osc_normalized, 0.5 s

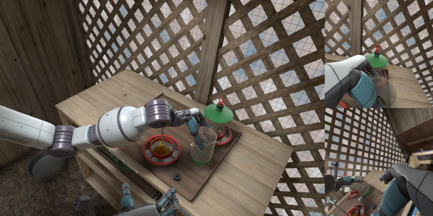R 605 -46 225, 33 82 -47, 93 -37 0, 119, tips 21 -14 152, 30 130 154, 6 130 155. L 877 174 182, 54 -35 -77, -55 -83 0, 65, tips 21 6 153, 22 -103 155, 9 -54 85. Base. Camera 554 -372 823, 19 74 -64, 97 -24 2

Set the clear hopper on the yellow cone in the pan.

[0.000, 0.000, 0.000, 0.000, 0.000, 0.000, -1.00, 0.000, 0.000, 0.000, 0.000, 0.000, 0.000, 0.000, 0.000, 0.000, -0.237, 0.122, 0.650, -0.008, 0.006, -0.083, 0.16, 0.000, 0.000, 0.000, 0.000, 0.000, 0.000, 0.000, -0.004, -0.027, 0.000, 0.000, 0.000]
